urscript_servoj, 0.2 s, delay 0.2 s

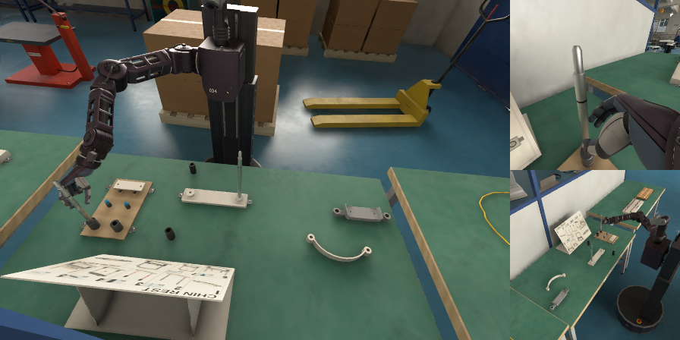R joints 98 36 -124 63 -126 37 -48, 728 -285 127, 55 33 -77, 51 -86 0, 26, tips 12 20 104, 20 59 105, 5 59 105, -8 34 55, -18 33 50. Torso joints 557. Base. Camera 1042 284 741, -68 -7 -73, -16 98 6
servoj([1.7101, 0.6321, -2.1663, 1.1004, -2.2047, 0.6448, -0.8434])
rq_move(173)
set_thumb([0.012, 0.020, 0.104])
set_index([0.020, 0.059, 0.105])
set_middle([0.005, 0.059, 0.105])
set_ring([-0.008, 0.034, 0.055])
set_little([-0.018, 0.033, 0.050])
set_torso([0.557])
set_base([0.000, 0.000, 0.0000])

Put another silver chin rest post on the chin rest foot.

servoj([1.6676, 0.5775, -2.1579, 1.0092, -2.1814, 0.6192, -0.8622])
rq_move(172)
set_index([0.019, 0.058, 0.105])
set_base([0.000, 0.000, 0.0002])
